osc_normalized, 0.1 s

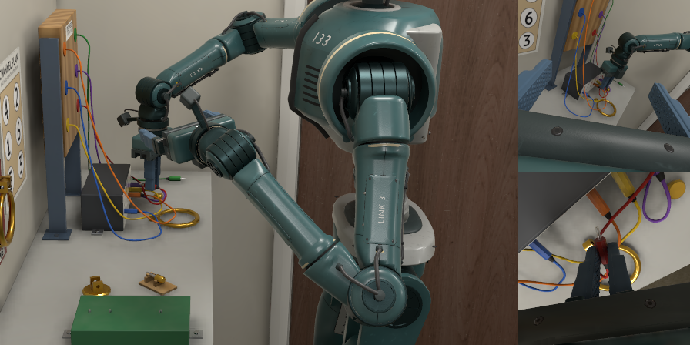R 436 -301 76, 2 1 -100, -40 -92 -2, 11. L 364 84 329, 42 -90 -7, -89 -43 17, 110. Base. Camera 306 1507 763, -6 -94 -34, -100 5 4

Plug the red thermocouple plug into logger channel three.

[0.021, 0.016, -0.038, 0.001, 0.002, 0.179, 1.00, 0.000, 0.000, 0.000, 0.000, 0.000, 0.000, -1.00, 0.000, 0.000, 0.000]
